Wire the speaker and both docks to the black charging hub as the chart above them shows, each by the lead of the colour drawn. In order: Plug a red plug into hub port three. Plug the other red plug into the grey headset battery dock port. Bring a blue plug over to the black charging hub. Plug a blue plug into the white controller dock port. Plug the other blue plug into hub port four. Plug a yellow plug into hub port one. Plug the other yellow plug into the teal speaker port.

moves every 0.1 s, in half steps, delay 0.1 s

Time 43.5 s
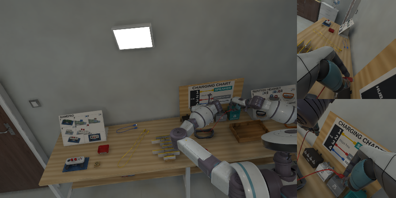C535 R644782580484594531457465583000t523547653i525569655m509556579e758763478 L565783597487556582596485525000t518455653i525429656m509444579e518752483

R496588499 L519594472492500500500e508572488
R496572499 L519592472494500499500e512572487
R498552498 L518594470494500499500e511568485
R498526498 L516596468492500500500e513568483
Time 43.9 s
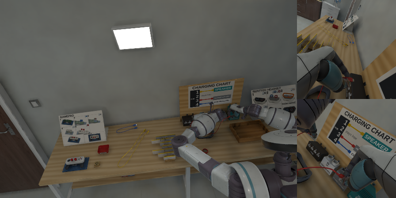C535 R643800580484594532457465583000t523547653i525569655m509556579e757773475 L569806590488561578596486526000t518455653i525429656m509444579e521772480

R500508500 L516592470492500500500e513564483
L513574477494500499500e511552485
L511554483e510538488
R500498500 L504526491
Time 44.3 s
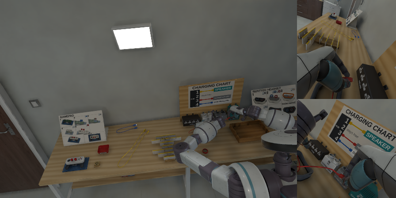C535 R643802580484594532457465583000t523547653i525569655m509556579e757774475 L572822585488565575596487526000t518455653i525429656m509444579e523782477

L501510496
hold
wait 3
L500498500
L502498500
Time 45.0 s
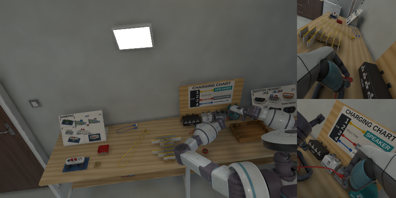C535 R643802580484594532457465583000t523547653i525569655m509556579e757774475 L572824585488565575596487526000t518455653i525429656m509444579e523784476

hold
hold
hold
Rt502514495 Le503512497
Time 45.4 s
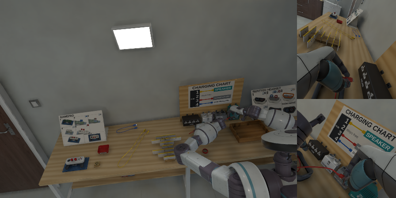C535 R643801580484594532457465583000t523547653i525569655m509556579e757774475 L573824585488565575596487526000t518455653i525429656m509444579e523784476

Le510534490
L500500500e515550483
L502500500500500500500e519554482
Le523554481
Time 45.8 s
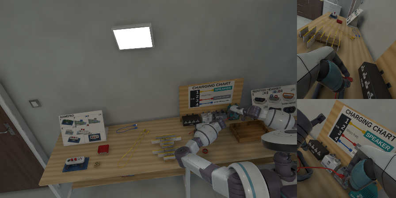C535 R643801580484594532457465583000t522547653i525569655m509556579e757774475 L573823585488565575596487526000t518455653i525429656m509444579e525790474

Le524554479
Le528552478
Le521540483
hold
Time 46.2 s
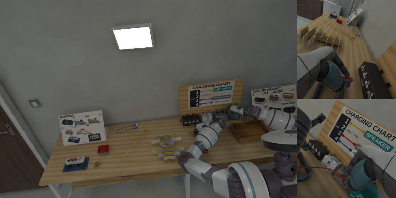C535 R643801580484594532457465583000t522547653i525569655m509556579e757774475 L573823585489565575596487526000t518455653i525429656m509444579e530801470

hold
hold
L499504513502498500500t505480493i502521492e518514498
L495510526502496500500t506478492i503522491e534526497
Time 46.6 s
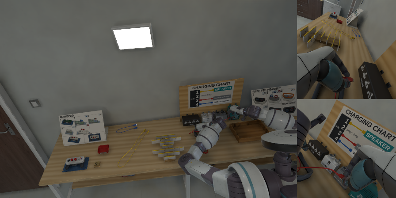C535 R643801580484594532457465583000t522547653i525569655m509556579e757774475 L572823585488565575596487526000t517455653i525429656m509444579e531804469

L497516542504494499500e551532499
L494518550506494499500i504522491e562532503
L495518544504496499500e557530500
L494514532504496499500e545524499
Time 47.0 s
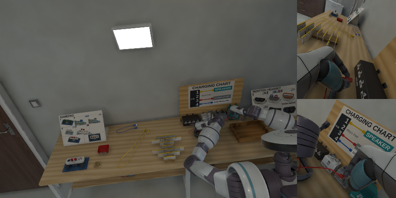C535 R643802580484594532457465583000t522547653i525569655m509556579e757774475 L571827594486564576594485530000t517455653i526430655m509444579e541810470

L495512517e532518495
L495508507e519514494
hold
hold
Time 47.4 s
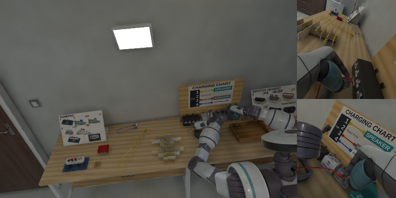C535 R643801580484594532457465583000t522547653i525569655m509556579e757774475 L570829597485563576594484531000t517455653i525430655m509444579e549813469

hold
hold
L500500502
L501500504
L502502508
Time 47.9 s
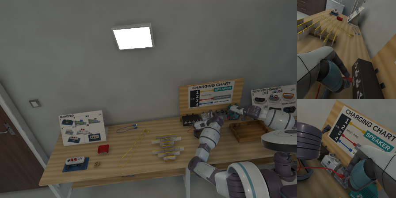C535 R643801580484594532457465583000t522547653i525569655m509556579e757774475 L570829598485562577594484531000t517455653i525430655m509444579e549814469

L502504508500498500500
L502504508
L504502509
L504502509498500500500
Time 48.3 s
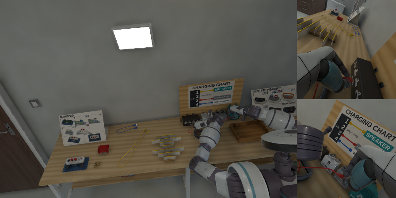C535 R643801580484594532457465583000t522547653i525569655m509556579e757774475 L570830600484562577593484532000t517455653i525430655m509444579e551813470

L502502508498498500500
L502502508
L499504506
hold
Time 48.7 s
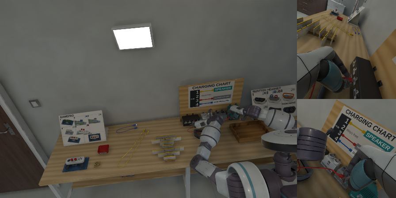C535 R643801580484594532457465583000t522547653i525569655m509556579e757774475 L571830601484563576593485533000t517455653i525430655m509444579e553812471

L498504500
L497504503
L497504503
L498502502
